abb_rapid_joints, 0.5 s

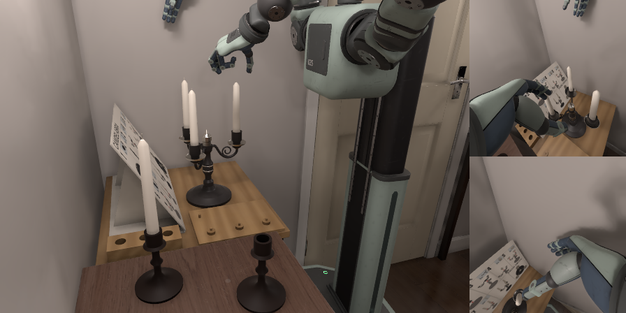R joints 170 -1 14 95 38 -50 67, 516 -204 540, 32 33 -89, 20 -94 -28, 81, tips 13 -10 103, 18 89 104, 3 90 105, -11 90 102. L joints 130 63 77 140 46 -6 -10, 372 80 409, -17 -52 -84, -94 34 -2, 59, tips 12 -4 104, 20 -75 105, 5 -75 105, -8 -34 55. Torso joints 805. Base. Camera 515 884 515, -16 -91 -38, -98 18 -1
T_ROB_R: MoveAbsJ [170.2,-1.3,14.0,95.0,38.1,-50.2,67.3], vmax, fine, tool0;
T_ROB_R: g_MoveTo 80.6;
T_ROB_R: Set_thumb [12.5,-10.4,103.3];
T_ROB_R: Set_index [17.8,89.0,104.3];
T_ROB_R: Set_middle [3.3,89.6,105.3];
T_ROB_R: Set_ring [-10.6,89.9,102.2];
T_ROB_L: MoveAbsJ [129.9,63.2,77.2,140.4,46.1,-5.7,-9.5], vmax, fine, tool0;
T_ROB_L: g_MoveTo 58.9;
T_ROB_L: Set_thumb [12.5,-3.6,104.1];
T_ROB_L: Set_index [20.1,-75.1,105.1];
T_ROB_L: Set_middle [5.0,-75.1,104.8];
T_ROB_L: Set_ring [-8.2,-33.9,55.3];
Set_torso [805.3];
Set_base [0.0,0.0,0.0];

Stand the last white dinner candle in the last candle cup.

T_ROB_R: MoveAbsJ [170.2,-1.4,14.0,94.9,38.1,-50.2,67.3], vmax, fine, tool0;
T_ROB_L: MoveAbsJ [130.2,63.7,77.0,140.0,46.3,-6.4,-10.1], vmax, fine, tool0;
T_ROB_L: g_MoveTo 59.2;
T_ROB_L: Set_thumb [12.5,-3.4,104.1];
T_ROB_L: Set_index [20.1,-75.3,105.1];
T_ROB_L: Set_middle [5.0,-75.3,104.8];
T_ROB_L: Set_ring [-8.2,-33.9,55.4];
Set_base [0.0,-0.1,0.0];
